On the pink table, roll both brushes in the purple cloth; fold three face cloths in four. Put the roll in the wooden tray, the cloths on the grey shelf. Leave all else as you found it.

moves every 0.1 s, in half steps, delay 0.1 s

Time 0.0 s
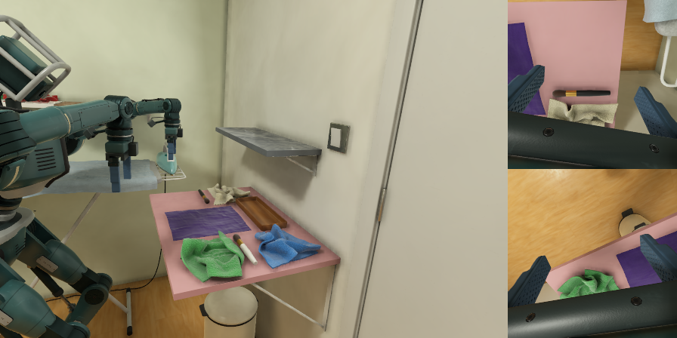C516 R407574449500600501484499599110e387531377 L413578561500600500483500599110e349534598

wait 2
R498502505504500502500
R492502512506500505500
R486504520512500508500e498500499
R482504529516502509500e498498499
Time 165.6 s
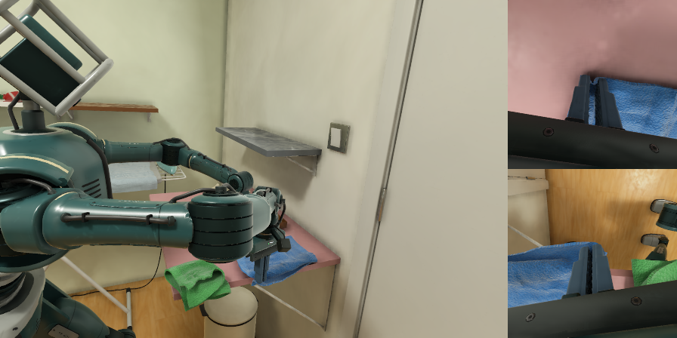C516 R509619410500600500425500434003e489548339 L493626461501600500595499532008e430560500

hold
hold
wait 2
R501494503502502496500 L497488503503498499500
R499484506502508495500 L495470506503496497500e493476510
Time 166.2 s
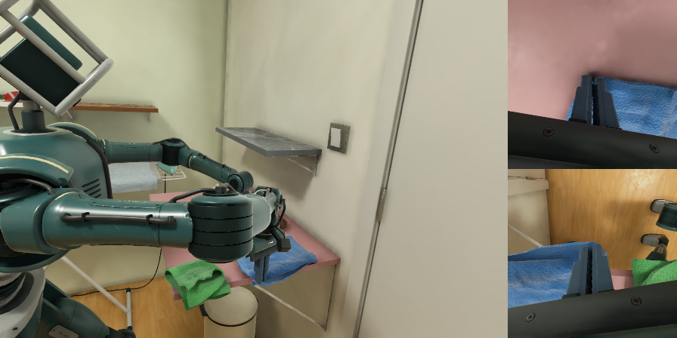C516 R509619410500600500425500434003e489548339 L493626461501600500595499532004e430559501

R498470510503512493500e499490502 L491444511503496493500e486462520
R497458512504516491500e496472498 L488428512504496491500e478456525
R496448514507516490500 L484420515504494491500e478458525
R493438516506512492500 L482422516503496493500e476460524
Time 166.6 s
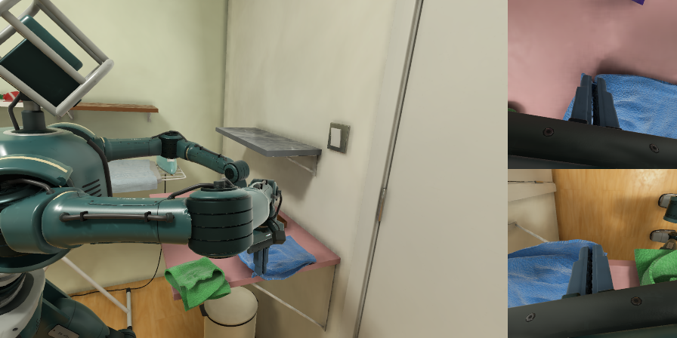C516 R509611412506600502419507442003e488543338 L491613463507600503594493535004e426550506

R490432517505512494500 L482424516501498494500e474462523
R487424518504512495500 L481424518502496495500e473460521
R484420515502512495500 L479422517503496493500e475460517
R483420512503512493500 L479422512502498495500e473462516
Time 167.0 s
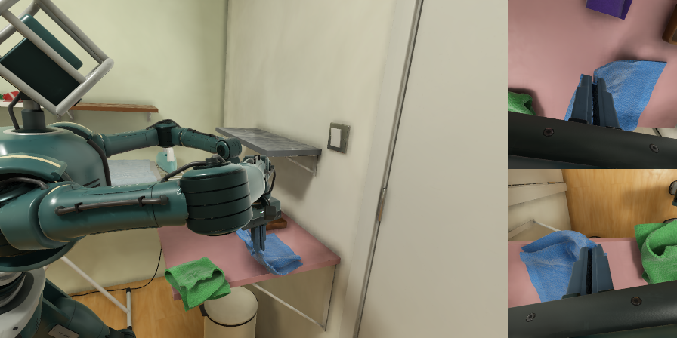C516 R506596416511599505414512450003e487535339 L487597467512599505592487537004e420542510

R482418511504510495500 L477420512502498496500e478462510
R479418508502506501500 L474420508e480462506
R476414505499506502500 L472416505500498500500e479458504
R471412502500506500500 L469414501
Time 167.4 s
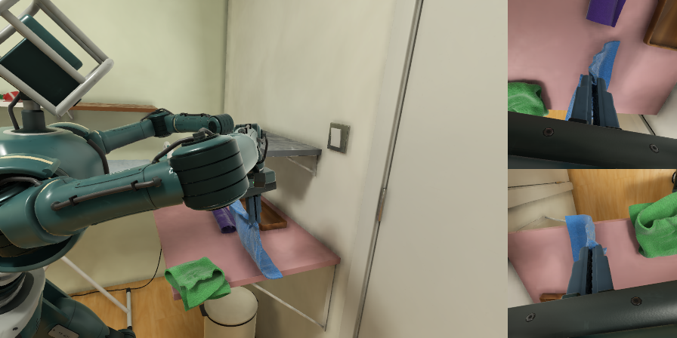C516 R502578418514599506412515455003e484526340 L481579469514599506591485538004e415533512

R465418500502506501500 L466420498499498502500
R462432496501506503500 L461432494
R458452490498504504500 L458454490498498504500
R454470486498504505500e487478490 L451474487
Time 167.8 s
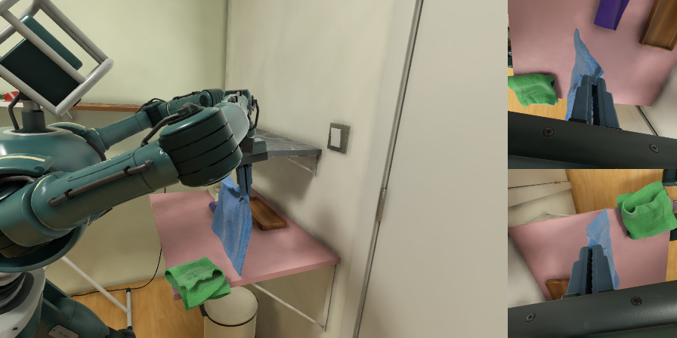C516 R494561417513599506410514459003e481520340 L473563468513599506591486539004e411527513

R445482480497502507500e488482483 L443486481498498505500
R435488475497500507500e489486482 L433490474496500509500
R425492471497500507500e490490478 L424492468496500509500
R420494468496500509500e490490478 L419494466496500509500
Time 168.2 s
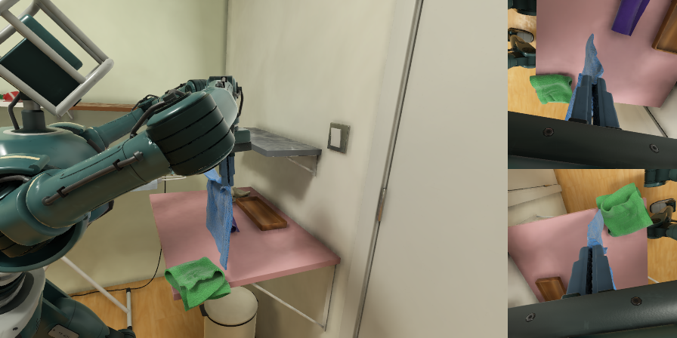C516 R481558412509600503409509460003e478517336 L460560464508600503591491540004e406525515

R432496471496500509500e491492481 L428498470497500507500
R451498478 L448500479498500505500
R474500488498502504500 L472502489
L491500496
